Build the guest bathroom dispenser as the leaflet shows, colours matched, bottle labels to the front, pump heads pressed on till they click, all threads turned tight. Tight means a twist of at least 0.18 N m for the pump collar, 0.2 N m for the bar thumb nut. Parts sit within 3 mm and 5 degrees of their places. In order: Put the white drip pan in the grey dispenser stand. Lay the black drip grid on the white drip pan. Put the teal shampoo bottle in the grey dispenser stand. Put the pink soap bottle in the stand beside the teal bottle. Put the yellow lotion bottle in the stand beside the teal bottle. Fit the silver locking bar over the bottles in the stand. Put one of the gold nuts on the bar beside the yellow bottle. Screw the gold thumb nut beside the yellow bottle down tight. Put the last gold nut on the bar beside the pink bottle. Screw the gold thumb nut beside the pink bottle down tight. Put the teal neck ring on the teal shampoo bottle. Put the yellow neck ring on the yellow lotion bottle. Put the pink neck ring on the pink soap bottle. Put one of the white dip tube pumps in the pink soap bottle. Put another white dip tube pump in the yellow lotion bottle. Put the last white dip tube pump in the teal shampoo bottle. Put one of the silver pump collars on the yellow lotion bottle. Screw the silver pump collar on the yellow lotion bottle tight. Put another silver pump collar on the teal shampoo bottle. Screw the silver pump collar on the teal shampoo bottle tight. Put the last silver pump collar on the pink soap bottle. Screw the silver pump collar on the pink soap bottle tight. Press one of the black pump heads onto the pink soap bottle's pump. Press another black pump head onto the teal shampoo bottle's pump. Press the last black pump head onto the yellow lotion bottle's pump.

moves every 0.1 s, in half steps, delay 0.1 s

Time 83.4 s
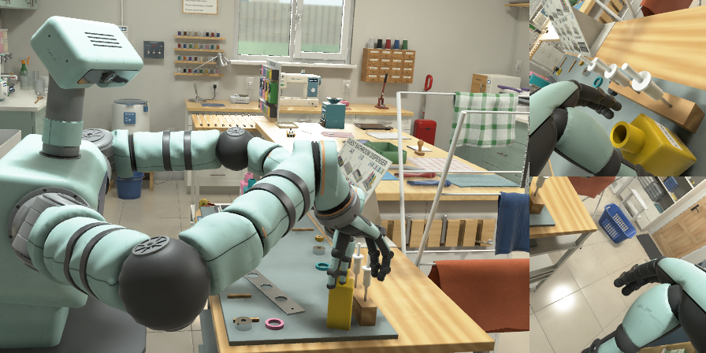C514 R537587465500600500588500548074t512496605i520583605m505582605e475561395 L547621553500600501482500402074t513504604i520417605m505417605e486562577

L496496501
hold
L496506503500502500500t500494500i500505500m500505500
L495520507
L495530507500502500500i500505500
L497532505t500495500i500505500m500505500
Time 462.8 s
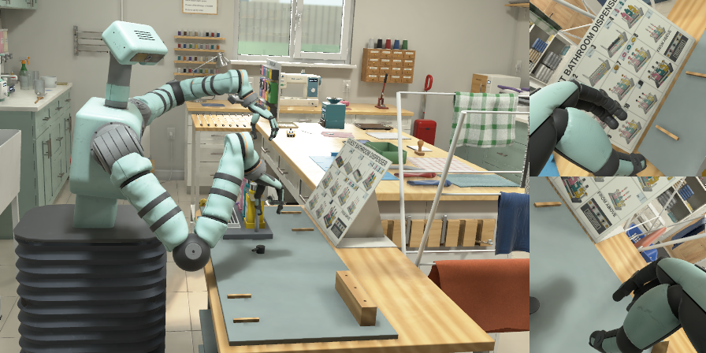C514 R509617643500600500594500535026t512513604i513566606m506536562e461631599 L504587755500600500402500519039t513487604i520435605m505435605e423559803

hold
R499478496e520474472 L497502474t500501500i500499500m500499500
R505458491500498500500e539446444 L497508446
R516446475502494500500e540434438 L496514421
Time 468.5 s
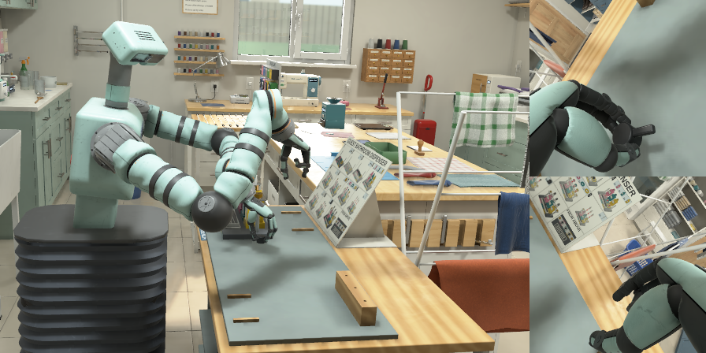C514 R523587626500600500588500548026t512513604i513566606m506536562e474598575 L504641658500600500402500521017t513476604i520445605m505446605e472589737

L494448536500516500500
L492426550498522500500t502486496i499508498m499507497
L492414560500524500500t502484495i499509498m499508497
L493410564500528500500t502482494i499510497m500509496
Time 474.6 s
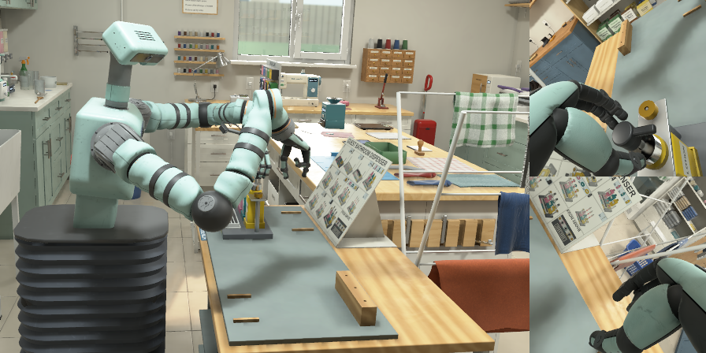C514 R523587626500600500588500548026t512513604i513566606m506536562e474598575 L499606701496600492435504576039t513487604i521435605m505435605e451575787

L498494500
L498478500
L496462503
L490458512500494500500
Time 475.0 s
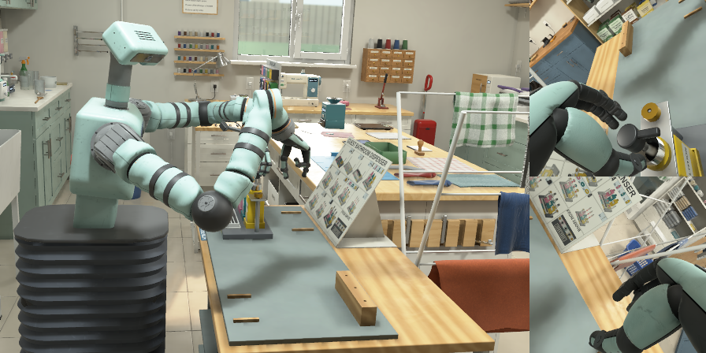C514 R523587626500600500588500548026t512513604i513566606m506536562e474598575 L499603701496600492435504576040t513487604i520435605m505435605e452574787

L480462526502486502500
L469470542502478502500
L463478555504470501500
L458482562504468501500
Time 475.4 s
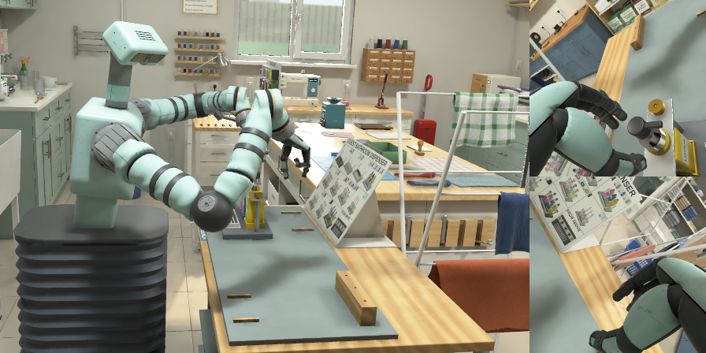C514 R523587626500600500588500548026t512513604i513566606m506536562e474598575 L494596708497600493426503567040t513487604i520435605m505435605e447567791

L458482562504466501500
L458482562504466501500
L456482562504466501500
L456482564504466501500
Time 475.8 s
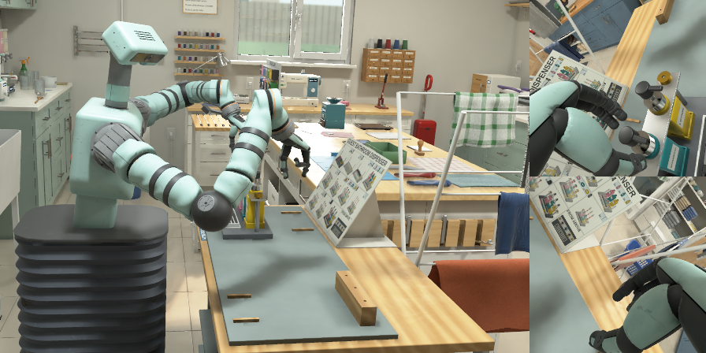C514 R523587626500600500588500548026t512513604i513566606m506536562e474598575 L485593722498600495411501546040t513487604i520435605m505435605e432559799

L456480564504466501500
L456482562504466501500
L458482562504466501500
L465484553502472502500
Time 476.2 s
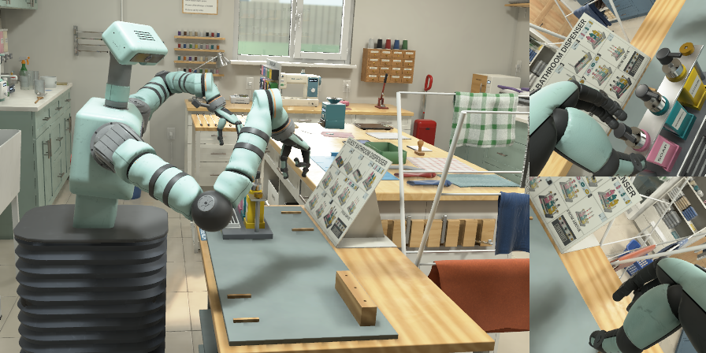C514 R523587626500600500588500548026t512513604i513566606m506536562e474598575 L476589736499600497402500521040t513487604i520435605m505435605e414551804

L471486544502476500500e454506506
L472488539504478499500e470530511
L474490537504480501500e475526508
L476490537502482502500e462504501
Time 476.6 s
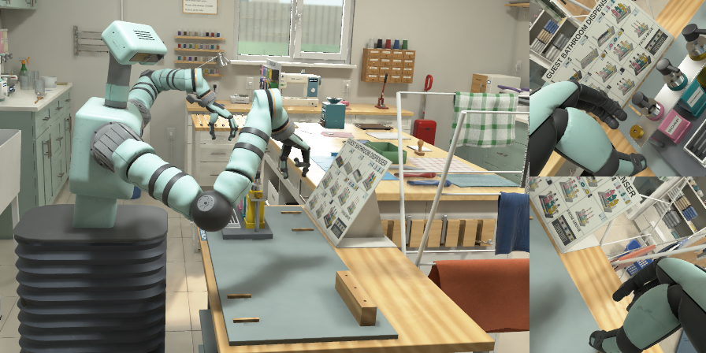C514 R523587626500600500588500548026t512513604i513566606m506536562e474598575 L469587746500600498400500503040t513487604i520435605m505435605e401551806

L477490532502484500500e465506500
L477490528502484500500e490538510
L477490530502484500500e498554514
L480492528502486500500e499538506
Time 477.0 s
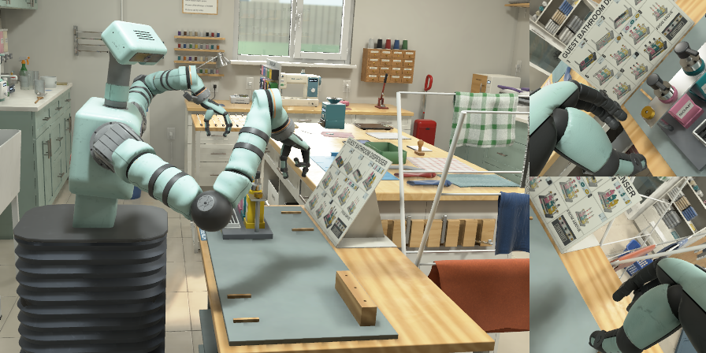C514 R523587626500600500588500548026t512513604i513566606m506536562e474598575 L465585752500600499401500490040t513487604i520435605m505435605e395556807

L489494516
hold
hold
hold
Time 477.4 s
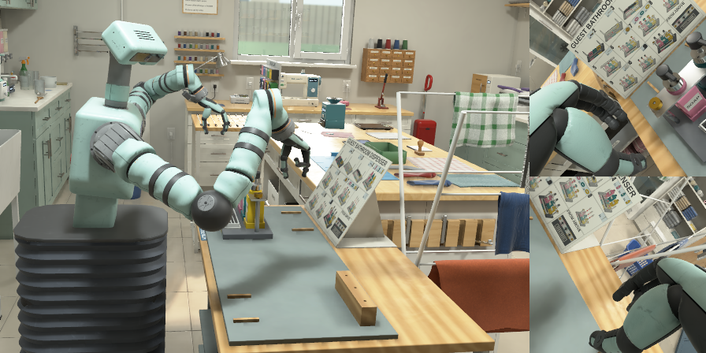C514 R523587626500600500588500548026t512513604i513566606m506536562e474598575 L463584755500600500401500485040t513487604i520435605m505435605e395562808

L498498498
hold
hold
hold
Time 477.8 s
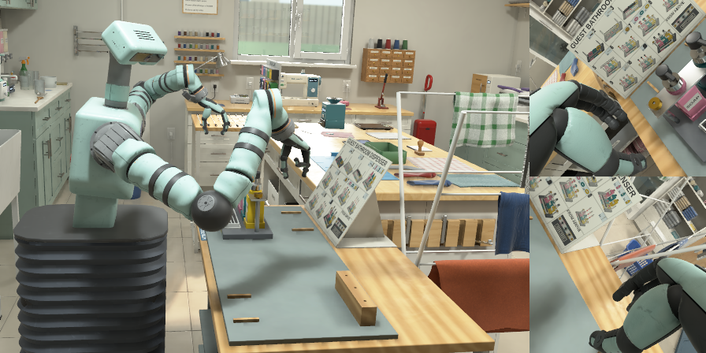C514 R523587626500600500588500548026t512513604i513566606m506536562e474598575 L463584755500600500401500485040t513487604i520435605m505435605e395561808

hold
hold
hold
hold
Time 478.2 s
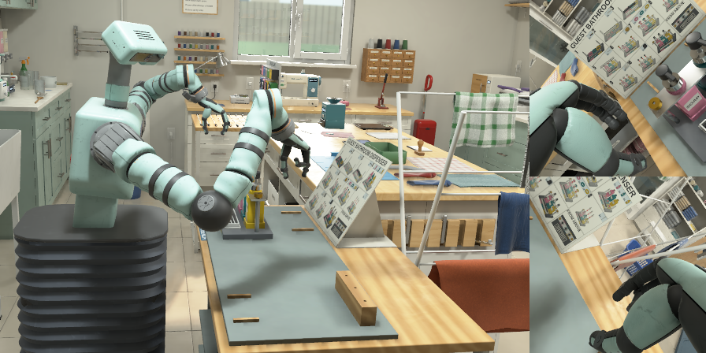C514 R523587626500600500588500548026t512513604i513566606m506536562e474598575 L463584755500600500401500485040t513487604i520435605m505435605e395561808

hold
hold
hold
hold
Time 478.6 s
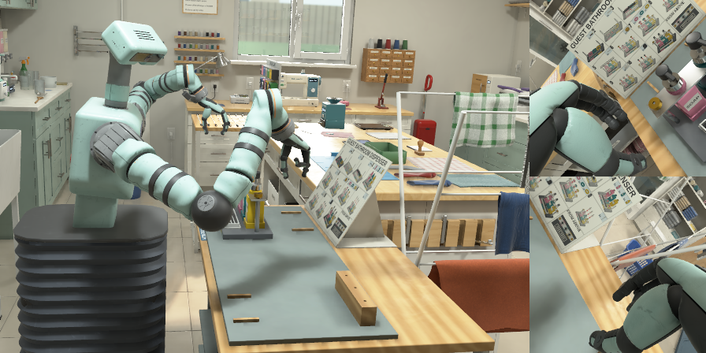C514 R523587626500600500588500548026t512513604i513566606m506536562e474598575 L463584755500600500401500485040t513487604i520435605m505435605e395561808

done
